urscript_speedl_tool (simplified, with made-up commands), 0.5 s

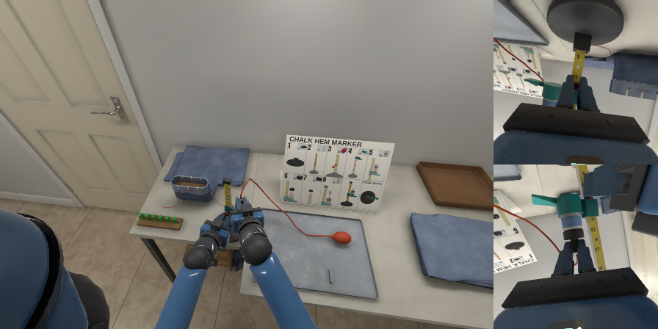R -19 664 460, -20 36 91, -98 -7 -19, 14. L -75 756 454, 28 43 86, -94 -3 33, 13. Base. Camera 1672, 0 72 69, 100 0 0

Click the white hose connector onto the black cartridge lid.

right: speedl(in_tool([-0.050, 0.000, -0.021, 0.00, 0.00, 0.00]), a=5)
right: rq_move(254)
left: speedl(in_tool([0.000, 0.000, 0.000, 0.00, 0.00, 0.00]), a=5)
left: rq_move(229)
set_base([0.000, 0.000, 0.002])
